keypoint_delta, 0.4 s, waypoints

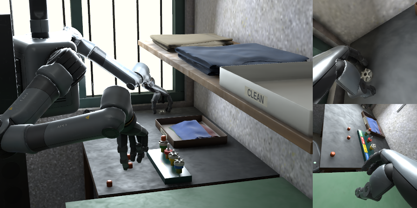R -78 498 1261, 1 100 -2, 40 2 92, 46, tips 16 16 124, 26 78 124, 6 78 124, -13 40 66. L 17 612 2204, 0 100 0, -87 0 -50, 56, tips 17 -10 124, 27 -83 124, 6 -83 125, -13 -40 67. Base. Camera 633, 0 26 97, 100 1 0

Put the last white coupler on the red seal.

R500500500499501496503501504t500500500i500501500m500501500r500500500 L501508501503500500495501496t500500500i500500501m500500500r500500500 B500500500
